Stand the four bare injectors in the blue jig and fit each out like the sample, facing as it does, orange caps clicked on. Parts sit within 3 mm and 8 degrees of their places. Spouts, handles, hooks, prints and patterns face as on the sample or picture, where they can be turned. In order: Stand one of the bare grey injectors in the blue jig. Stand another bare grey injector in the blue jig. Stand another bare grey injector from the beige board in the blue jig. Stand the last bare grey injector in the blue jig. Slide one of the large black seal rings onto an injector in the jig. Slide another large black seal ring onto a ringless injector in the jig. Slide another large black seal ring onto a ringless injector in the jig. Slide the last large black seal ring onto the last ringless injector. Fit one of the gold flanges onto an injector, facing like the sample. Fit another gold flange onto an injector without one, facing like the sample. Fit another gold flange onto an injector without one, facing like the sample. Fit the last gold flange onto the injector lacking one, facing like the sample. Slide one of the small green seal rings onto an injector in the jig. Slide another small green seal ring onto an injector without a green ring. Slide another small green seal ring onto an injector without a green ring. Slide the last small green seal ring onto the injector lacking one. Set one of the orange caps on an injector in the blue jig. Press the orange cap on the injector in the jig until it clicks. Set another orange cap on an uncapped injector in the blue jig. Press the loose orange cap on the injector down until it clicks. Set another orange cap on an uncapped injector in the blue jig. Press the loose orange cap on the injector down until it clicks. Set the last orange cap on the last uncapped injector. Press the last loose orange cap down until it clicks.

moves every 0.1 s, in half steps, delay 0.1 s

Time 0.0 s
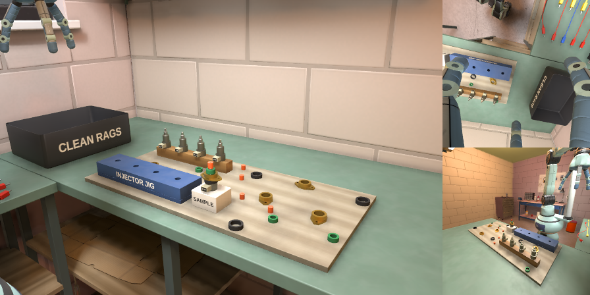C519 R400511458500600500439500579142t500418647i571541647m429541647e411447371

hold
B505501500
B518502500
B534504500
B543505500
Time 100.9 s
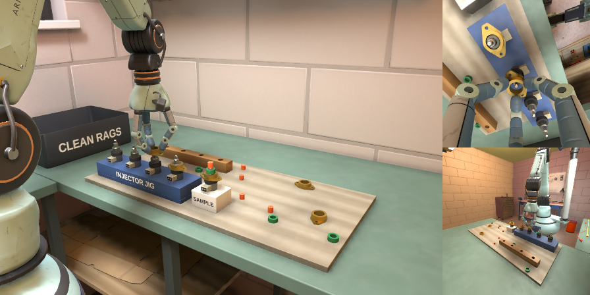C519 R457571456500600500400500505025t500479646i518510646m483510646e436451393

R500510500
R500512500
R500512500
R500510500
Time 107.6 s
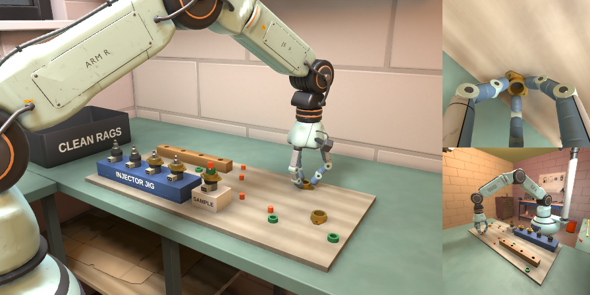C519 R549593451500600500404500526026t500480647i520511646m483510647e485491408

R481470503500498500500i497498499m503498499
R459454505
R432450509500498500500
R412456513499496501500
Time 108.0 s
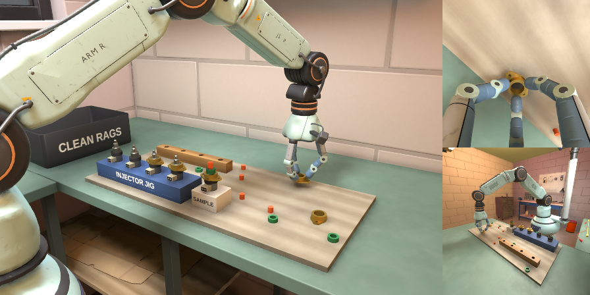C519 R545588452500600500403500526025t500480646i519511646m483510647e481485407

R403462516499496501500
R403470516500496500500i496497498m504497498
R400474516t500503499i495497498
R399476514500496503500
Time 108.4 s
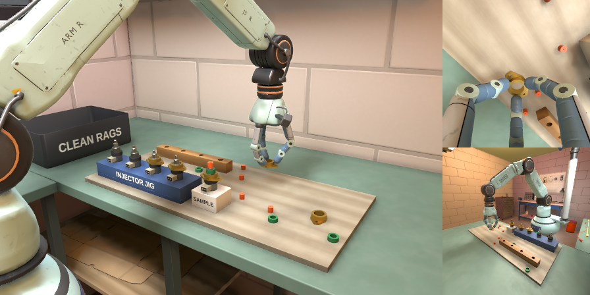C519 R525579455501600500403501523025t500480646i519511646m483510647e468471406

R399478514500496503500
R399478514499496501500t500504499
R400478516499496501500
R400478516500496503500
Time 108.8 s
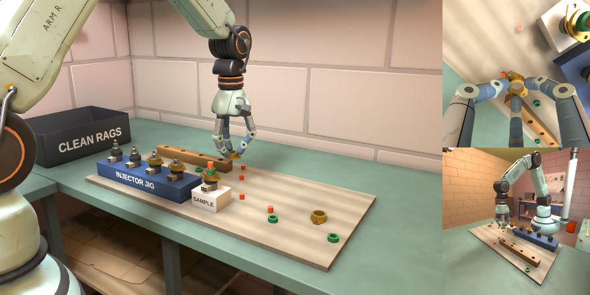C519 R502574458501600500402501520025t500480646i519511646m483510646e456462403

R402478514501496501500
R402478514500496500500
R400478516499496501500
R400480516500496503500
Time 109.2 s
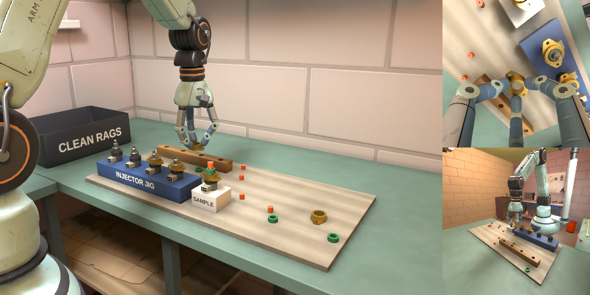C519 R480569462501600500401501517025t500480646i519511646m483510646e445456399

R402482514500496503500
R400486516
R400490516501496501500
R412500513
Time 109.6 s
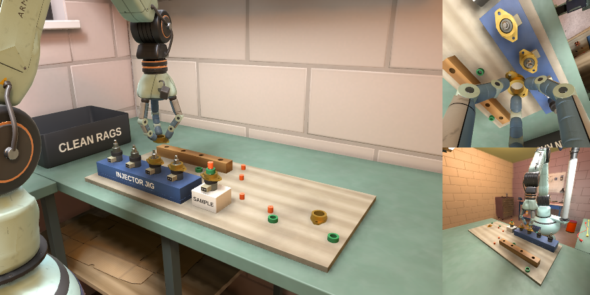C519 R458565465500600500401500515025t500480646i519511646m483510646e437452397

R436512510499498501500
R460516507499498501500
hold
R497502500
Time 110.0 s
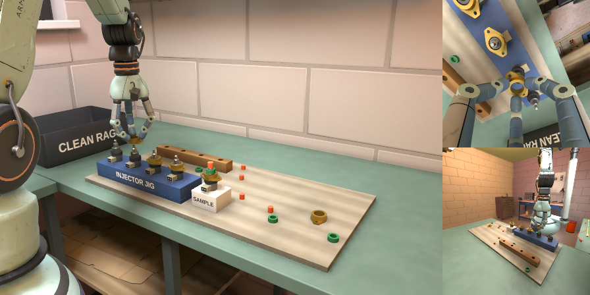C519 R443567467501600500401501512025t500480646i519511646m483510646e433452398

hold
hold
R501502501i496496499m505498498
R501506501
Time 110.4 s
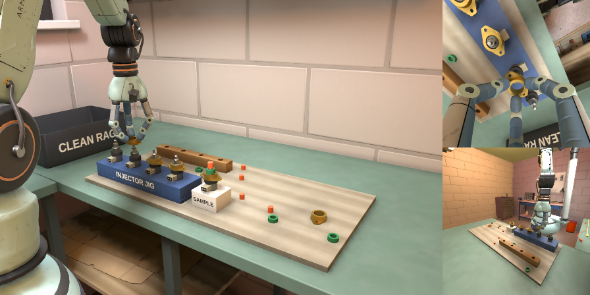C519 R442567467500600500401500512025t500480646i519511646m483510646e433452398

R503510500501502501500
R503512500
R500512500
R500512500
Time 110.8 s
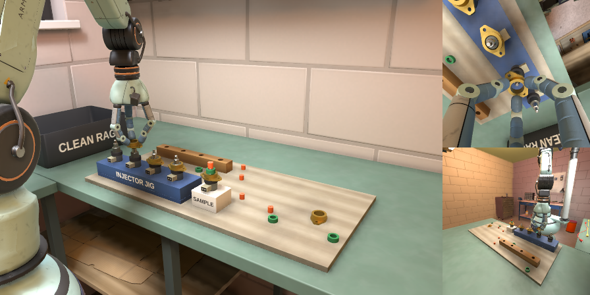C519 R443569467499600500401499513025t500480646i520510647m483510646e433452399

R500510500
R500510500i495497497m503497498
R500512500
R500512500
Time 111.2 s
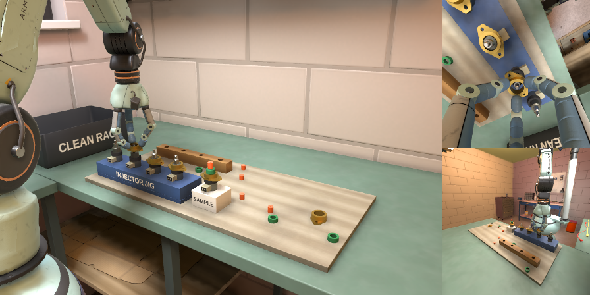C519 R443572467499600500401499513021t500482646i518509646m484509646e434453400

R500512500i498500500m502499500
R500510500t500501500i498500500m502499500
R500508500t500499501i500501502m501500502
Rt500497502i499500502m496502502
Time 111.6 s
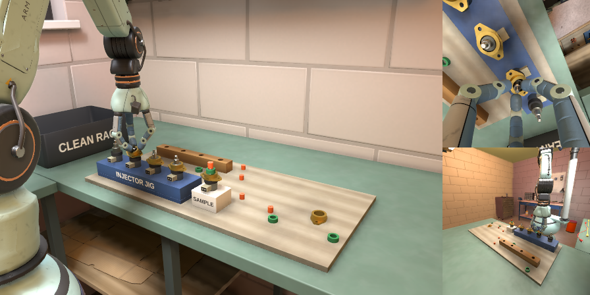C519 R443574467499600500401499513015t500484645i514508644m487507645e434454402

hold
R500500500t500501499i499499499m503499499
Rt500504498i498499498m506497498
Rt500501499i501500499m503499499
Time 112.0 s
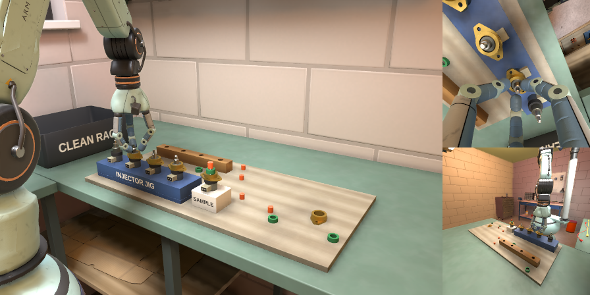C519 R442574467499600500401499513017t500483646i514508646m486508646e434454402

Rt500494501i506504501m494503501
Rt500488502i511506502m488507502
Rt500490501m489506501
Rm493504500
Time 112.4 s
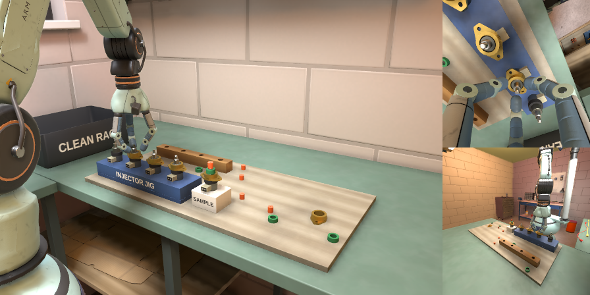C519 R443574467499600500401499513031t500476647i520512646m480511647e434454402

hold
Ri501501500
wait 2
R513482493500502500500
R530464483500504500500
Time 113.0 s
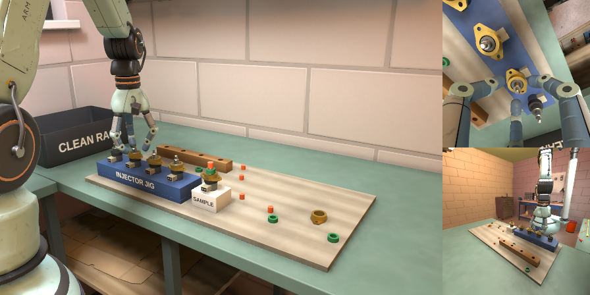C519 R443574467499600500401499513039t500472647i524514647m476514646e434454402

R556464470500506500500
R580472459499510499500
R590482456499512499500
R593490453500512500500
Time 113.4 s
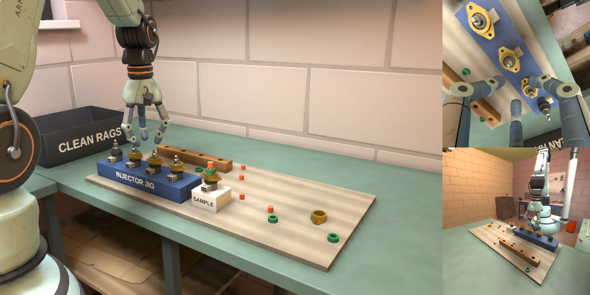C519 R454567461500600500402500518039t500472647i524514647m476514646e436451395

R591498451500512500500
R593500450499512499500
R593502453499512499500
R593502453499512499500
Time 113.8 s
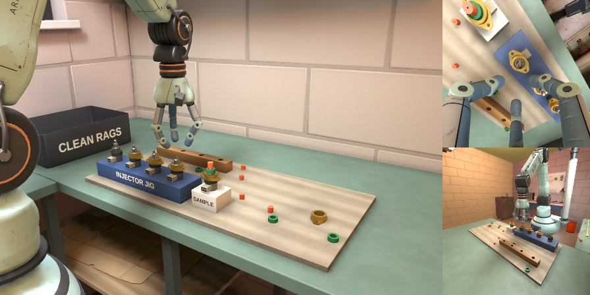C519 R475566451499600500404499527039t500472647i524514647m476514646e440451390

R593502453499512499500
R593504453499512499500
R594504451499512499500
R591502454499512499500
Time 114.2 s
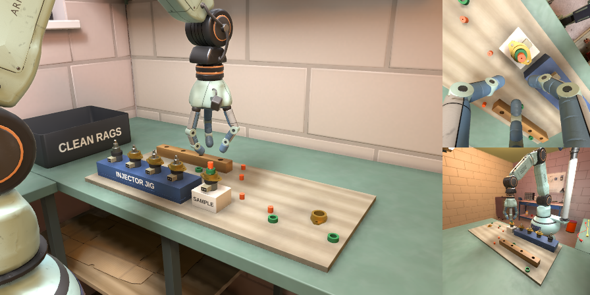C519 R493567442499600500406499535039t500472647i524514647m476514646e447452389

R593502453500512497500
R594502451500512497500
R593504453499512499500
R593508453499512499500
